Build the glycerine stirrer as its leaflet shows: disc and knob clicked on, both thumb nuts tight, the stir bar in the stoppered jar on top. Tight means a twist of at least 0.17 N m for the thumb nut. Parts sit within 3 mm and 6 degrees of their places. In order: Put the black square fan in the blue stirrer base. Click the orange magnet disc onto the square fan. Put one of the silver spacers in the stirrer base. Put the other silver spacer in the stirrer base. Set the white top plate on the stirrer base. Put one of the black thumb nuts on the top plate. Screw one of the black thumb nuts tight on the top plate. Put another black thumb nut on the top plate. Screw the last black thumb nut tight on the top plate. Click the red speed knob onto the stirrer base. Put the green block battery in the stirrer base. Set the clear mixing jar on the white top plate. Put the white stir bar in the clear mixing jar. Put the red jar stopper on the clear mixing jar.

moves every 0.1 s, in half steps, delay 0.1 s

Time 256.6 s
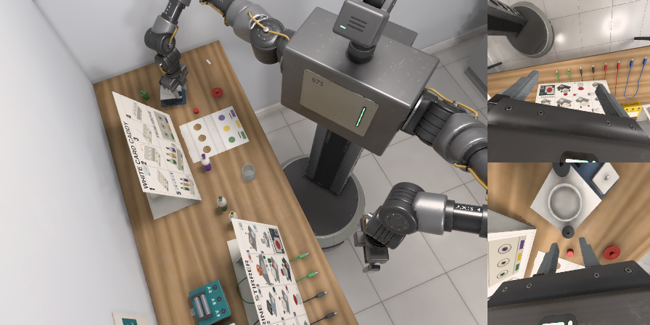C565 R418813478500600500549500587040e444705519 L566754305500600500498500400110e620659292

R551534458499488498500
R526544481500492500500
R507532495
hold
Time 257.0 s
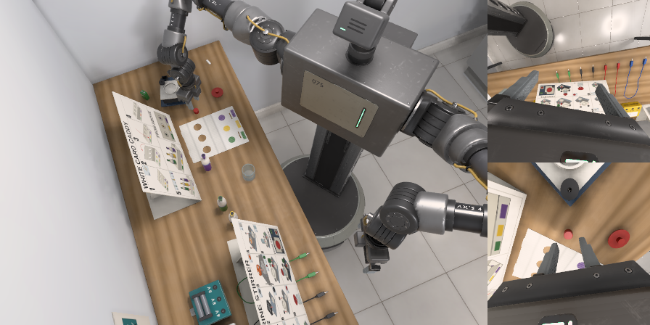C565 R429819469500600500542500591040e439707514 L566754305500600500498500400110e621659292

hold
hold
hold
R499524498
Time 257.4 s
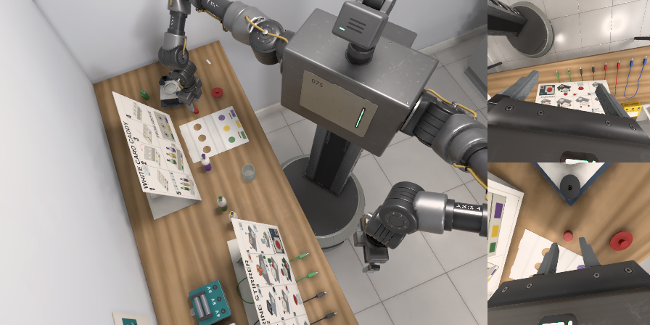C565 R429820470500600500541500591040e438708513 L566754305500600500498500400110e620659292

R499548498
R499558498
R500550500
R500532500
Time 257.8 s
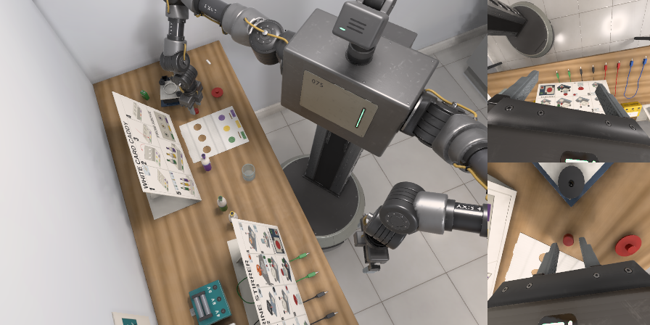C565 R429828469500600500541500591040e434710509 L566754305500600500498500400110e621659292

R501510502500500500500
R500500500
hold
hold
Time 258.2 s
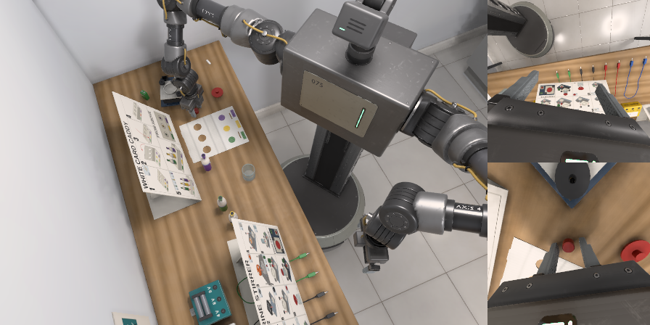C565 R429832469500600500541500591040e431711506 L566754305500600500498500400110e620659292

hold
hold
R500500500
hold
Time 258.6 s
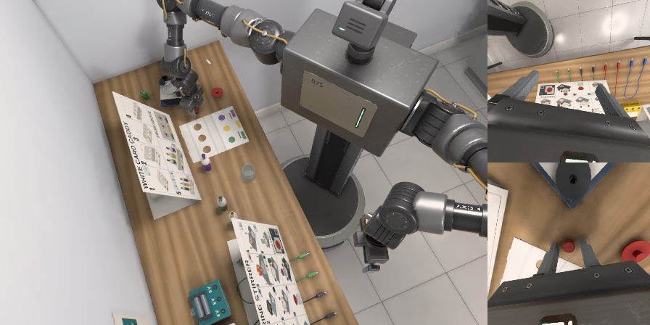C565 R429832469500600500541500591040e431711506 L566754305500600500498500400110e620659292

hold
hold
R500500500500500500460
hold
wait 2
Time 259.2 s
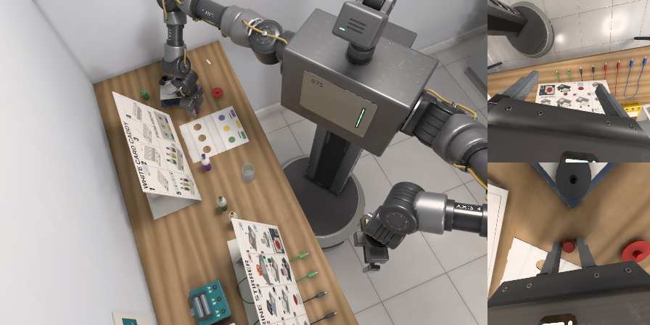C565 R429832469500600500541500591024e431711506 L566754305500600500498500400110e620659292

hold
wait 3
R500476500
R498450504500496500500
R491428519500478500500
